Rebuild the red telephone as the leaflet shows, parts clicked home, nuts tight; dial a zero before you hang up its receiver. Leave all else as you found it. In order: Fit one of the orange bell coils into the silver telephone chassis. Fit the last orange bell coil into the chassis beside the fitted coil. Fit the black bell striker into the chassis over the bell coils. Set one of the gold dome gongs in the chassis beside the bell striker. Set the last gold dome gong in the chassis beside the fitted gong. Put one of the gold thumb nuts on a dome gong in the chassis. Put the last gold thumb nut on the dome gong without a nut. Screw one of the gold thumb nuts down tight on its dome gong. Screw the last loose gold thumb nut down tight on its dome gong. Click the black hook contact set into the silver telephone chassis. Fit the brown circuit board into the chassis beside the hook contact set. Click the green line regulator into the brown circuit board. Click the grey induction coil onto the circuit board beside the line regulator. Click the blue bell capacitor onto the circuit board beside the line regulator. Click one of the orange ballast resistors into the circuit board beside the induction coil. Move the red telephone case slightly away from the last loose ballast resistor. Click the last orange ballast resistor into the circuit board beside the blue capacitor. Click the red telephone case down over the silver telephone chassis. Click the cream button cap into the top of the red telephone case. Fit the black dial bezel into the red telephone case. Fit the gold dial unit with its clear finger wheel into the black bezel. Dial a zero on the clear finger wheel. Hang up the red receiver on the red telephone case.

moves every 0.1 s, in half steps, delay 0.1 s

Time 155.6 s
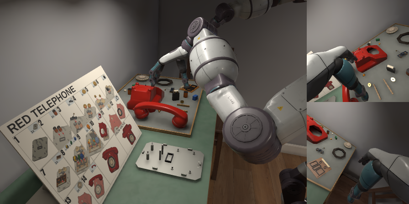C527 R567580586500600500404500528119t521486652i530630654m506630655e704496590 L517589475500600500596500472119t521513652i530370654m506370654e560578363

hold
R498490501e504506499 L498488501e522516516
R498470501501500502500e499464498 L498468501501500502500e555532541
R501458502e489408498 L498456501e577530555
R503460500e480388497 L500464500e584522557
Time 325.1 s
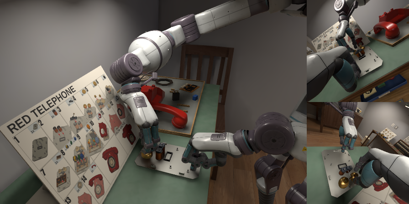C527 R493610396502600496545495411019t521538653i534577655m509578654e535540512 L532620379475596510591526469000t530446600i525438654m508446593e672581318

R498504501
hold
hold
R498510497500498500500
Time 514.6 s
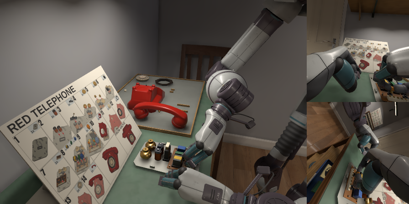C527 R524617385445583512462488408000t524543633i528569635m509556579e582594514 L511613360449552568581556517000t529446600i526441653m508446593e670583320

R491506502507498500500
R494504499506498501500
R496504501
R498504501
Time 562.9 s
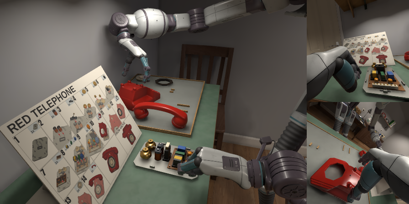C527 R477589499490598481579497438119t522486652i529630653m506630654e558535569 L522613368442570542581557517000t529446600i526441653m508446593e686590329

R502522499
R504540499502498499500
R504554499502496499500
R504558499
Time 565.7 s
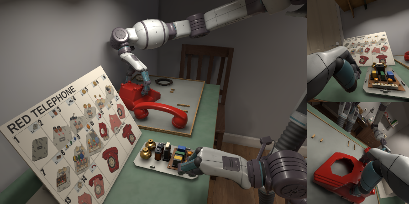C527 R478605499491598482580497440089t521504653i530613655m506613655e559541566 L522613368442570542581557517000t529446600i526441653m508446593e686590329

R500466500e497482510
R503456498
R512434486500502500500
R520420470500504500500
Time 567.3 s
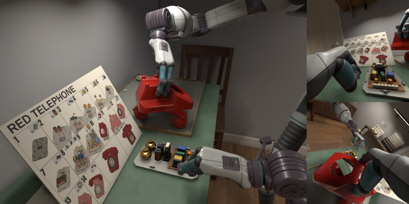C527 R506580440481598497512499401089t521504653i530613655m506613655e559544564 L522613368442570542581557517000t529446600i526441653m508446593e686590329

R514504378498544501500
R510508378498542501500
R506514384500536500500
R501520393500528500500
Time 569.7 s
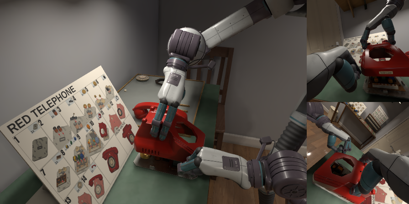C527 R508592397481598505469499405089t521504653i530613655m506613655e551562528 L522613368442570542581556517000t529446600i526441653m508446593e686590329

R498516501498502501500
R498516501
R498518501
R498516501497500500500
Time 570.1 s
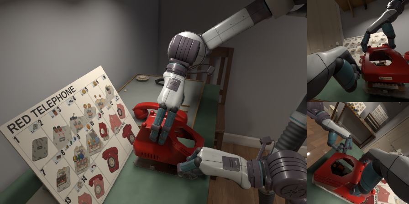C527 R507596397480598504468498405089t521504653i530613655m506613655e553564528 L522613368442570542581557517000t529446600i526441653m508446593e686590329

R498518501
R498518501
R500518500
R500516500
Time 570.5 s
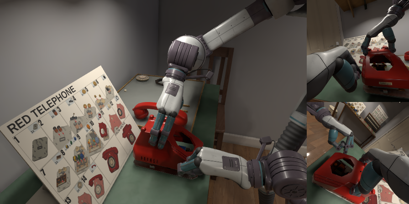C527 R507600397481598503468497405089t521504653i530613655m506613655e554565529 L522613368442570542581556517000t529446600i526441653m508446593e686590329

R500514500
R500512500
R500510500
R500510500
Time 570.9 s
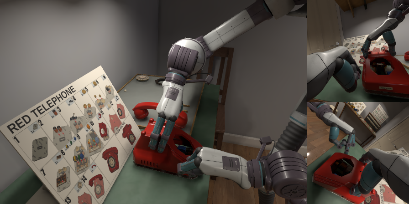C527 R507603397481598503468497405089t521504653i530613655m506613655e555566529 L522613368442570542581556517000t529446600i526441653m508446593e686590329

R500508500
hold
R500500500
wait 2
R500506500
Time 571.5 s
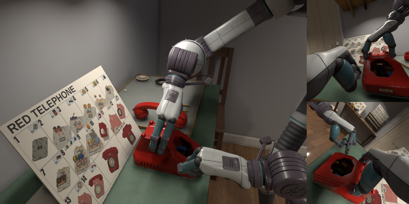C527 R507605397481598503468497405089t521504653i530613655m506613655e556567529 L522613368442570542581557517000t529446600i526441653m508446593e686590329

R500512500e500500503
R501518502e502502503
R498526501e506506501
R498532501e507510500
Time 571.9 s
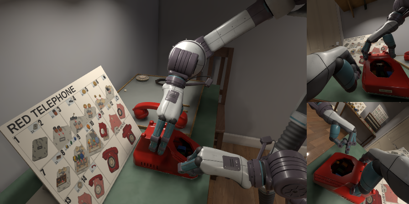C527 R507605397480598503468496405089t521504653i530613655m506613654e556567529 L522612368442570542581557517000t529446600i526441653m508446593e686590329

R498536501e508510501
R498536501e507510502
R497536502502500499500
hold
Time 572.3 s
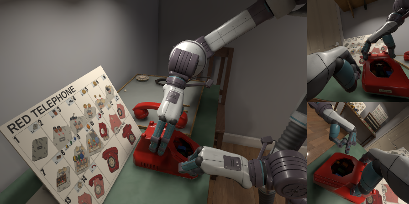C527 R507606397480598503468496405089t520504653i529612655m505613654e556567529 L523613369442570542581557517000t529446600i526441653m508446593e686590329

hold
R497526502
R497518502
R497510502
R497506502t503534498i500478500m501489500
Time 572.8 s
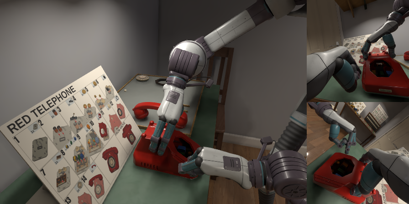C527 R507605397480598503468496405089t520504653i530612655m505613654e556567529 L523613368442570542581556517000t529446600i526441653m508446593e686590329

R497504502t500512500i500493500m500496500
Rt499500500i499500500m499500500
Rt499499500i499501500m499501500
hold
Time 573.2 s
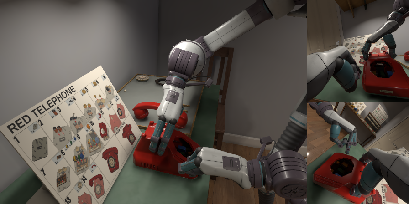C527 R507605397480598503468496405092t520502653i530614654m505614654e556567529 L522613368442570542581557517000t529446600i526441653m508446593e686590329

Rt499500500i500501500m500501500
Rt499498500i500502500m500503500
Rt500493500i500507500m500507500
Rt501491500i500510500m501510500
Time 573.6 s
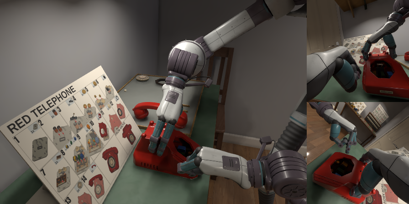C527 R507606397480598503468497405097t520500653i529616655m505617654e556567529 L522612368442570542581557517000t529446600i526441653m508446593e686590329

Rt501494500i500507500m501506500
Rt501498500i500501500m500502500
Rm500499500
R502500499
R502488499
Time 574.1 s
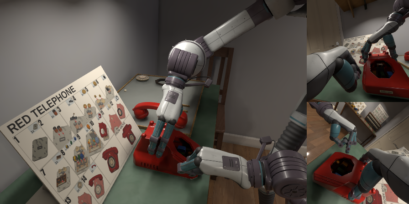C527 R507606397480598503468497405111t521493653i529623655m506624655e556567529 L522613368442570542581557517000t529446600i526441653m508446593e686590329

R500470500
R498450501
R500442500
R502448499
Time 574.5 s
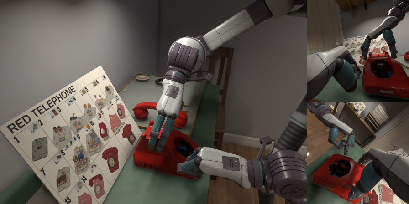C527 R507598397480598503468497405110t521493653i529623655m506624655e553564529 L522613368442570542581557517000t529446600i526441653m508446593e686590329

R500462500
R500480500
R500494500
hold
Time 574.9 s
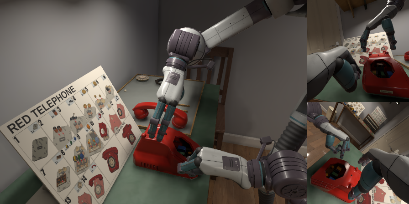C527 R507591397480598503468497405110t521493653i529623655m506624655e551562528 L522613368442570542581557517000t529446600i526441653m508446593e686590329

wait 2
Ri499501500m500492500
Rt501497500i497503500m500466492
Rt501495499i494505499m501439466
Rt500495499i493504498m502443448
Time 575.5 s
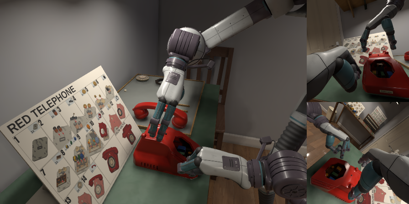C527 R507591397480598503468497405102t521491653i527626654m506601651e551562528 L522613368442570542581557517000t529446600i526441653m508446593e686590329

Ri497503499m500467452
Rt500498499i497504498m500490476
Rt500499500i498504499m501498493
Rm501500494
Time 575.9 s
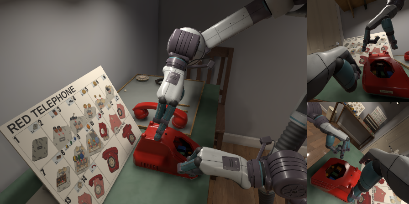C527 R507591397480598503468497405084t521487652i523629653m508555599e551562528 L522613368442570542581557517000t529446600i526441653m508446593e686590329

hold
R498498501t500507502i500498501 L500498500
R498486504t500511501i500496501 L494488499502500499500
R495474514t500513501i500493501 L488476497505502496500
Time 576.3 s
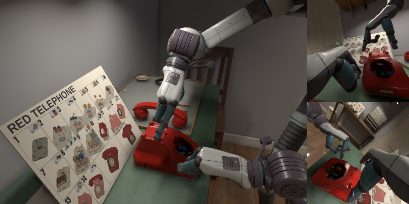C527 R507590397480598503468497405082t521489653i521628653m509555593e551561529 L522612368442570543581556517000t529447600i526441653m508446593e686590329

R487468539t500512500i500491501 L476476495513510491500e459462448
R477470564499502498500t500510500i500490501 L468482494520520483500e434430414
R468478578t500511500i500490500 L466490490523522478500e427426417
R467490584500504497500t500509499i500489500 L468496486523520478500e434454457
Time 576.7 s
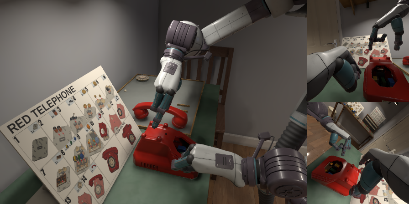C527 R503584407480598503467496406061t521505653i522617655m509555593e552556539 L517608368453569555587547515000t529447600i526441653m508446593e674579316

R469500590499504496500t501510493i500489500 L470500490522520476500e437482489
R465500600496506495500t502512485i500489494 L465496493524524475500
R460506611496506495500t502510483i501489488 L460498492526526471500
R456508616498506494500i502490484 L456502490526528468500
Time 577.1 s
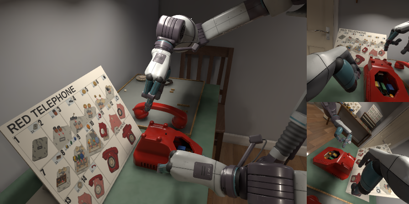C527 R496583427483599502464496407038t523520643i522601652m509555593e557551556 L511607366476564573596529507000t529447600i526441653m508446593e658577316

R455510618498506494500t501505493i503492486e533458582 L456506490525528467500
R455510618498508494500t500507497i502492492e535456578 L457512492522528466500
R456510616496508495500t500510498i502491497e538458572 L458514494520526466500
R459510617496508495500t500508500i501490500 L462516496518522470500
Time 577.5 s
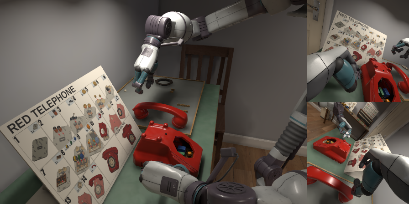C527 R487585453487599501459496409024t524527633i525589635m509555593e565542573 L503609365506551586599505489000t529447600i526441653m508446593e634572322

R458510618498506494500t500505500i500495500 L469522495514518475500
R456510616498506494500t500501500i500495500 L479526498505512484500
R456508616498508497500 L487522499
R459508617498508497500t500501500 L497518500
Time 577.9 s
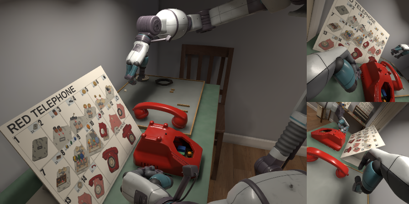C527 R478587478491600499455495411014t524534633i526581635m509555593e572534584 L498612365524541588597491478000t529447600i526441653m508446593e618568329

R459508617496508495500t500503500 L502512499
R458510615496506495500t500500499i500498499
R458516615499506496500t501503498i501495498m500500497 L499502498500500500500
R457526614499508496500t500501500i500501500m500499500e511486515
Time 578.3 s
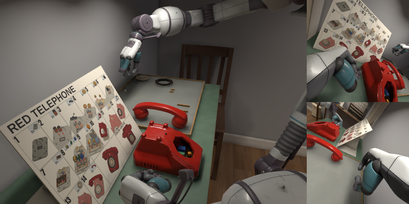C527 R469589503494600497450494413011t524535633i526579635m509555593e577530590 L498614365523541588597491478000t529447600i526441653m508446593e618568330

R459536610498506497500t500502500i500499500m500500499e508496507
R463554599498504497500t500500501i500503501m500500501e503512498
R470566581499504498500
R482572553m500500501
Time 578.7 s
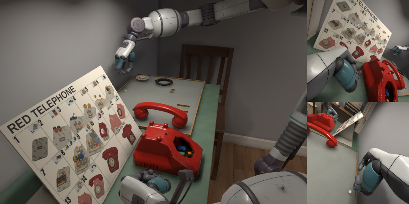C527 R461599526497600495447494415009t524537633i526578635m509554592e578532590 L497614365523541588597491478000t529447600i526441653m508446593e618568330

R489560525
R495544511
R500530503 L500502500
R500518500
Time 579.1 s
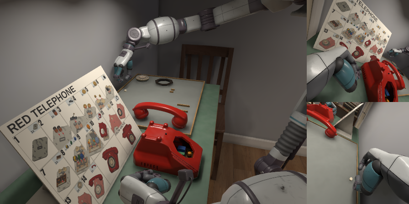C527 R459611531497600495446494416010t524537633i527580635m509554593e578537587 L497615365524541588597491478000t529447600i526441653m508446593e618568330

R500512500
hold
hold
hold
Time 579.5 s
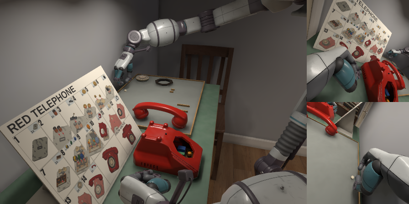C527 R459613531497600495446494416010t524537633i527580635m509554593e578537587 L497615365524541588597491478000t529447600i526441653m508446593e618568330

hold
hold
R502518499
R504536499
R504546499502498499500
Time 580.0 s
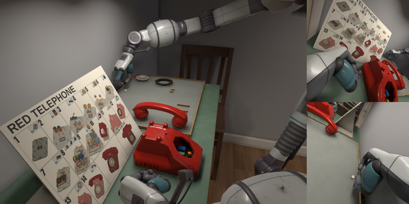C527 R460616531497600495446494416010t524537633i527580635m509554593e578539586 L497615365524541588597491478000t529447600i526441653m508446593e618568330

R502540499
R500530500500500500500
R500520500
hold
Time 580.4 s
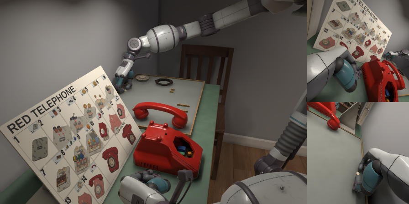C527 R460623531497600495447495415010t524537633i527580635m509554593e577543584 L497615365524541588597491478000t529447600i526441653m508446593e618568330

hold
R501500502t500502500i500499500
R500502500t500505500i500495500
hold
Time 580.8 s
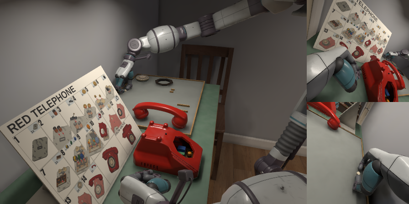C527 R460623531497600496447495416008t524538633i527578635m509554593e577543584 L497615365524541588597491478000t529447600i526441653m508446593e618568330

R500500500t500504500i500495500
Ri501495500
Rt500502500i501495500
Rt500503500i501495500
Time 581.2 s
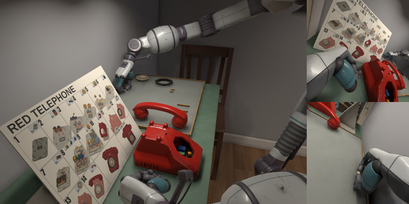C527 R460623531497600496447495416001t524542633i527572635m509554593e577543584 L497615365524541588597491478000t529447600i526441653m508446593e618568330

Rt500499500i500500499
Rt500501499i500499499m500500498
Rt500502498i500498498m500499496
Rt500504498i500497499
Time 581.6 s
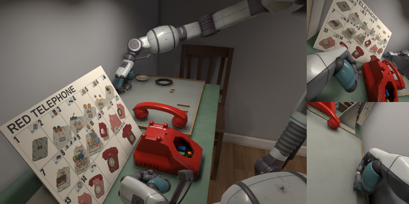C527 R460623531497600496447495416000t524542633i527571635m509554591e577543584 L497615365524541588597491478000t529447600i526441653m508446593e618568330

Ri500497499m500500496
Rm500500496
R500496500m500500496
R500494500m500500496
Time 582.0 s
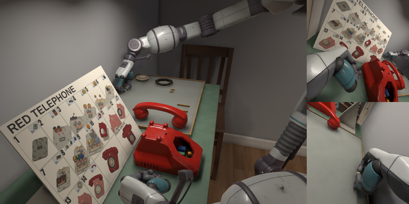C527 R460623531497600496447495416000t524543632i527571635m509554586e577543584 L497615365524541588597491478000t529447600i526441653m508446593e618568330

R500494500i501497499m500500496
hold
Rm500501498
hold
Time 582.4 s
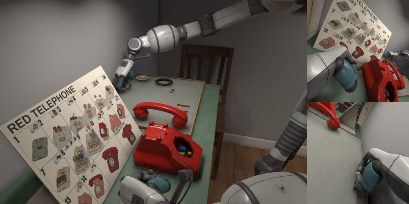C527 R460622531497600496447495416000t524543633i528570635m509554582e577542584 L497615365524541588597491478000t529447600i526441653m508446593e618568330

R500498500
R500490500
R500482500
R500470497
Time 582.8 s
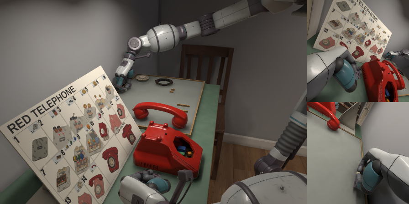C527 R460620531497600496447495416000t524543633i528570635m509555581e578541585 L497615365524541588597491478000t529447600i526441653m508446593e618568330

R501458494e499474513
R505440484e501464519
R512424469500502500500
R522424442499506498500
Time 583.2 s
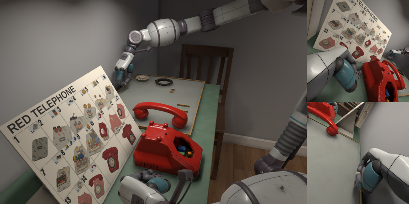C527 R461608527497600496446495416000t524543633i528570635m509555581e578535589 L497615365524541588597491478000t529447600i526441653m508446593e617568330

R531432420499510498500
R537450406500514500500
R539466397500518500500
R538478393499520498500 L500500500
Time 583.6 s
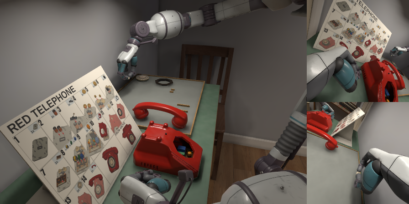C527 R468597508497600497438495422000t524543633i528570635m509555581e579530591 L497615365524541588597491478000t529447600i526441653m508446593e617568330

R540484392497520500500
R540488392497522500500
R541488390498522501500t502503500i500497499m500500499
R541488390500522500500e477538465
